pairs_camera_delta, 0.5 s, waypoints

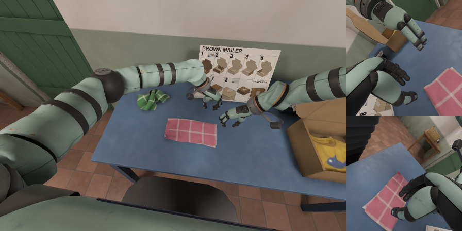R 229 38 586, 0 57 82, -99 -12 9, 24, tips 13 21 105, 18 57 105, 3 58 105. L 164 -37 637, 1 57 82, -99 -11 9, 24, tips 13 -21 105, 18 -58 106, 3 -58 105. Base. Head 9 54. Camera 693, 0 -56 -83

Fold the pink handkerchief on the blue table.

R: position x=-3 y=+66 z=+100 grip=+1 thumb thumb_x=+0 thumb_y=+0 thumb_z=+0 index index_x=+0 index_y=+0 index_z=+0 middle middle_x=+0 middle_y=+0 middle_z=+0 | L: position x=+9 y=+67 z=+100 rotation rx=-0.1 ry=+0.0 rz=+0.0 grip=-1 thumb thumb_x=+0 thumb_y=+0 thumb_z=+0 index index_x=+0 index_y=+0 index_z=+0 middle middle_x=+0 middle_y=+0 middle_z=+0
